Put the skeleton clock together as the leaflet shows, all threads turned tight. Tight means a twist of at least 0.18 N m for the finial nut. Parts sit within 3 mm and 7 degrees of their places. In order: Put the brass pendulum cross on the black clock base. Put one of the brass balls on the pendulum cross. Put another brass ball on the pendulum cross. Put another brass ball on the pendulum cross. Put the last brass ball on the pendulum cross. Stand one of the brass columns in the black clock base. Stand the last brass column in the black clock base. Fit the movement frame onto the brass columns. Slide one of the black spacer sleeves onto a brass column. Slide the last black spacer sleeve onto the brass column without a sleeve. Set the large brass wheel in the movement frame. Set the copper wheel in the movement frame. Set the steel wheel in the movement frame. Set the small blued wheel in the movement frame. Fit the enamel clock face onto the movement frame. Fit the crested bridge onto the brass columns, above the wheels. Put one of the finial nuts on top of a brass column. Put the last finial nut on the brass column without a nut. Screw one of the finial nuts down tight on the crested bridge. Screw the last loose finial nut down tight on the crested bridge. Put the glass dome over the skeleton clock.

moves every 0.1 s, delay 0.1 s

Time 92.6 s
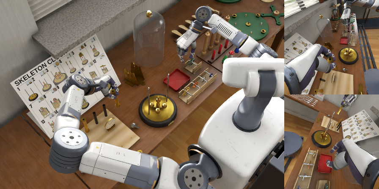C554 R549780506509598484413500450018t515524624i515570625m507543574r490540566l479539559e627755483 L469760442541591492475503403006t516464623i523446625m506440625r490457556l478459551e448692346

L547466520501515504500
L548469520501514504500
L546474519501512504500
L543483516501508503500
L537494512501505501500
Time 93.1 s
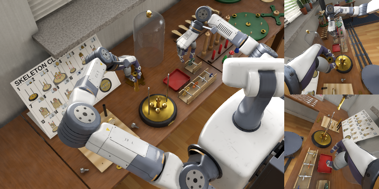C554 R549780506509598485413500450018t515524624i515570625m507543574r490540566l479539559e627755483 L492745451531594485453502412006t516464623i523446625m506440625r490457556l478459551e456681359

L525504507500502500500
L512509503
L503508501t499487496
L500505500
L500502500
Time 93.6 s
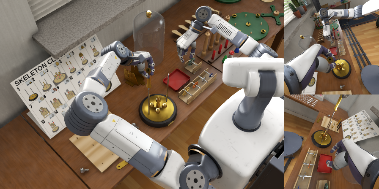C554 R549780506509598484413500450018t515524624i515570625m507543574r490540566l479539559e627755483 L503746454529594484449501414006t515464623i523446625m506440625r490457556l478459551e459679365

hold
L500500500
hold
hold
L495499500504500498500
L490498501509500496500
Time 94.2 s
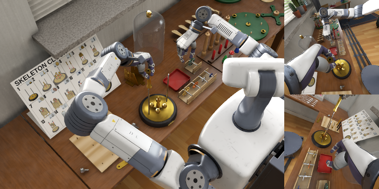C554 R549780506509598484413500450018t515524624i515570625m507543574r490540566l479539559e627755483 L503746454529594484449501414006t515464624i523446625m506440625r490457556l478459551e459680365

L485498502514500494500
L484499502516500493500
L484502503517499492500
L485505504518499492500
L488509505518498492500i500502499m500511494
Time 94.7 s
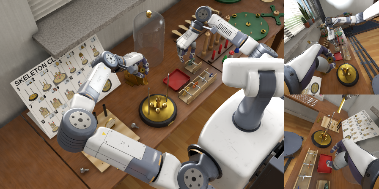C554 R549780506509598484413500450018t515524624i515570625m507543574r490540566l479539559e627755483 L497746456538592504451525417006t515464624i523446625m506440625r490457556l478459551e451691357

L491513506518496492500
L494518508517493493500
L495523509516490493500
L496525510514488494500
L497526509512486494500
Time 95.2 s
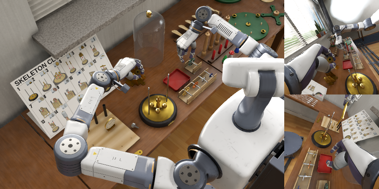C554 R549780506509598484413500450018t515524624i515570625m507543574r490540566l479539559e627755483 L493753461548581534462554425006t515464624i524446624m507440624r490457556l478459551e445714349

L497525510511484495500
L497526510510483495500
L497526511508482495500
L497527512506482496500
L497527513502481496500
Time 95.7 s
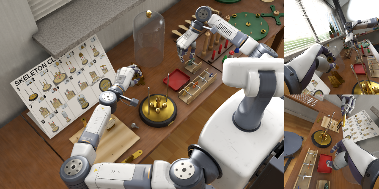C554 R549780506509598484413500450018t515524624i515570625m507543574r490540566l479539559e627755483 L491765467542569559488569429006t515464624i524446624m507440624r490457556l478459551e446739343

L497527513499481496500
L498525514496481497500
L498525514493482497500
L498524514490484497500
L498524514487485497500
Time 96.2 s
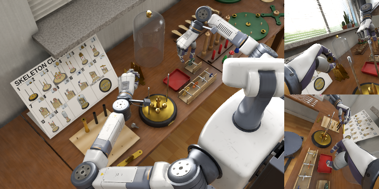C554 R549780506509598485413500450018t515524624i515570625m507543574r490540566l479539559e627755483 L489778474525569568515567427006t515464624i524446624m507440624r490457556l478459551e452752347

L497523515485487497500
L496522515484489497500
L495522514482492496500
L496521514481494495500e503465537
L496520513481496495500e505461537
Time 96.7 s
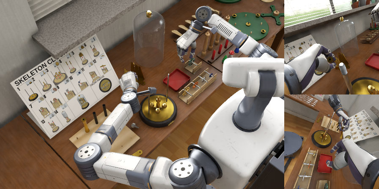C554 R549780506509598485413500450018t515524624i515570625m507543574r490540566l479539559e627755483 L487791481517583553534546418006t515464624i524446624m507440624r490457556l478459551e453744361

L496519513481498495500
L495518513481499495500
L495516512482499495500t500486495i500501500
L496514511484498495500e519476532
L497512509487498496500e517489524
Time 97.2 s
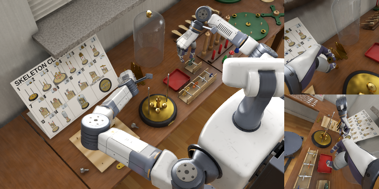C554 R549780506509598485413500450018t515524624i515570625m507543574r490540566l479539559e627755483 L485801486523594526540515409006t515464624i524446624m507440624r490457556l478459551e458726380

L499512506492499497500e512501515
L499512502495500498500e506510506
L500509500e502513501
L500505500e500511498
hold
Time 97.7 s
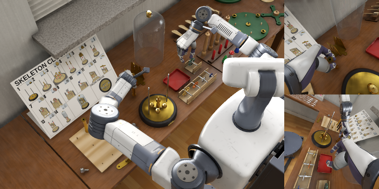C554 R549780506509598484413500450018t515524624i515570625m507543574r490540566l479539559e627755483 L484807488527595513541500409006t515464624i524445625m507440624r490457556l478459551e464726386

L500501500
hold
hold
hold
L500500500
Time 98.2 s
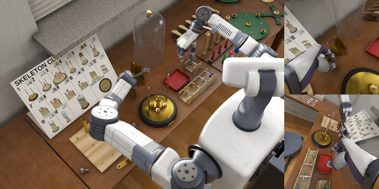C554 R549780506509598484413500450018t515524624i515570625m507543574r490540566l479539559e627755483 L484808488527595513541500409006t515464624i524445625m507440624r490457556l478459551e464727386

L501502500
L501504499
L501505499
L500505499
L500505500
hold
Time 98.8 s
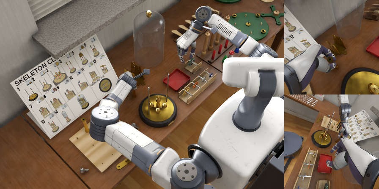C554 R549780506509598484413500450018t515524624i515570625m507543574r490540566l479539559e627755483 L484810488527595513541500409006t515464624i524445625m507440624r490457556l478459551e464729386

L500499500
hold
hold
hold
hold
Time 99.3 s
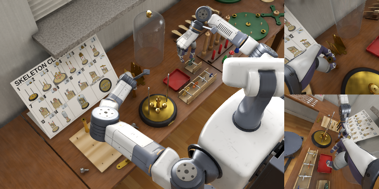C554 R549780506509598484413500450018t515524624i515570625m507543574r490540566l479539559e627755483 L484810488527595513541500409006t516464624i524445625m507440624r490457556l478459551e464729386

hold
L501500500t499489497m499509496
Lt500496499i500501500m500503499
Lt500501500i500499500m500499500
Lt500503500i500496500m500497500
Lt500505500i500494500m500495500
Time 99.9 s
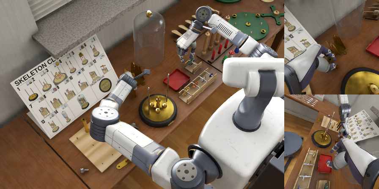C554 R549780506509598485413500450018t515524624i515570625m507543574r490540566l479539559e627755483 L485810488527595513541500409009t516466624i524444625m507438625r490457556l478459551e464729386

Lt500510500i500486500m500490500r500501502l500501501
Lt500508500i500489500m500493500r500502506l501502505
Lm500498500r500501504l500501504
Ll500501503
Lm500501501r500500502l500500502
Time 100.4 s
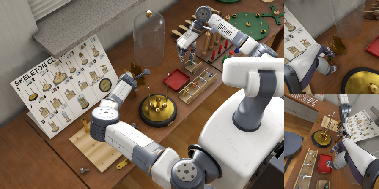C554 R549780506509598485413500450018t515524624i515570625m507543574r490540566l479539559e627755483 L485810488527595513541500409029t516475624i524431625m507431625r490459561l478460555e464729386

hold
L499498500r500500502l501500502
L499495500r500500502
L499491499r500500502l501500502
L499488499r500500502
L497483499
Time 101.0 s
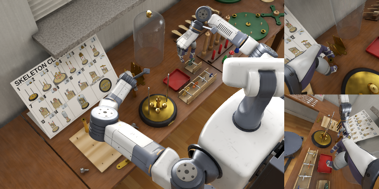C554 R549780506509598484413500450018t515524624i515570625m507543574r490540566l479539559e627755483 L484808488527595513541501409030t515476624i524431625m507431626r490459564l479461559e464728386

L496478498501500499500r500501501l500500501
L494475497503500494500r500501501
L493477496504500489500
L491482496506500486500e487502481
L491489495507500485500e488509480
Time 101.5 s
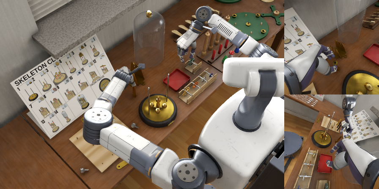C554 R549780506509598484413500450018t515524624i515570625m507543574r490540566l479539559e627755483 L482797487536592517542500409030t515476624i524431625m507431626r490460566l479461560e459724381

L492500496507500486500e492518484
L494509497505499488500
L498514499
L501514501501500497500
L503509502
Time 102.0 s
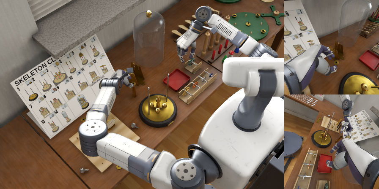C554 R549780506509598485413500450018t515524624i515570625m507543574r490540566l479539559e627755483 L480798486552582524542500409030t515476624i524431625m507431626r490460566l479461560e456732374

L503507501
hold
hold
hold
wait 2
L502508501
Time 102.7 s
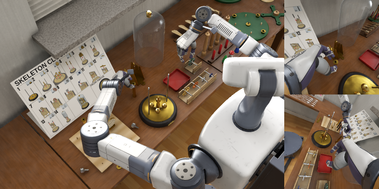C554 R549780506509598484413500450018t515524624i515570625m507543574r490540566l479539559e627755483 L481801486552582524542500409030t515476624i524431625m507431626r490460566l479461560e457734375

L505516502
L506521502
L505518503501500501500
L504515502
L504511501
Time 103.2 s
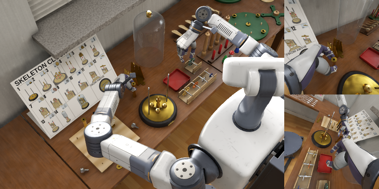C554 R549780506509598484413500450018t515524624i515570625m507543574r490540566l479539559e627755483 L483808487552582524542501409030t515476624i524431625m507431626r490460566l479461560e459739377

hold
hold
hold
L500500500t500496501i500503501m500506500
hold
Lt499496500i500504500m500506500
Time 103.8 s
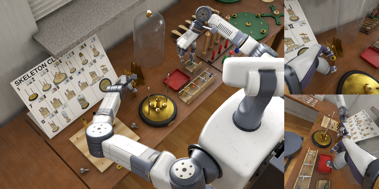C554 R549780506509598485413500450018t515524624i515570625m507543574r490540566l479539559e627755483 L484810487551582525542501409026t516474625i524432626m507434626r490460566l479461560e460740377

Lt499494500i500506500m500506500
Li500506500m500506500
Lt500495500i500506500m500506500
Lt500494500i500506500
Lt500499499i500506499m500501499
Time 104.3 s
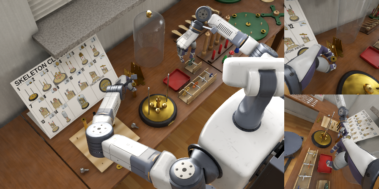C554 R549780506509598484413500450018t515524624i515570625m507543574r490540566l479539559e627755483 L483810487551582525542501409012t515468625i524440626m507441626r490460566l479461560e460740377

Li500505500
Lt501490497i499503498m499506497r500500499l500500499
Lt502483495i498505498m499508497r500500497l501500497
hold
L500498500t502486496i498507498r500500497l501499497
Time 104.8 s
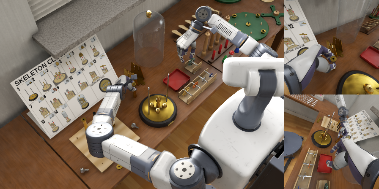C554 R549780506509598484413500450018t515524624i515570625m507543574r490540566l479539559e627755483 L483810487551582525542501409009t515466624i524442626m506442626r490460564l479461558e460740377

L500494500r500500497l501500498
L500490500m500508497l500500498
L499485500r500500497l500500498e495487499
L500484500e495486500
L500483501t502485496i499508497r500499497l500499498
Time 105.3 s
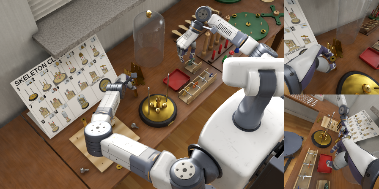C554 R549780506509598484413500450018t515524624i515570625m507543574r490540566l479539559e627755483 L483806487551582525542501409009t515466624i524442626m507443626r490460560l479460554e459738377

L500487500t502484495m499508496l500499498
L500491500t502482494i498509496m499509496r500499498l500499498
L500495500t502481493r500499498
Ll500499499
Lr499499499
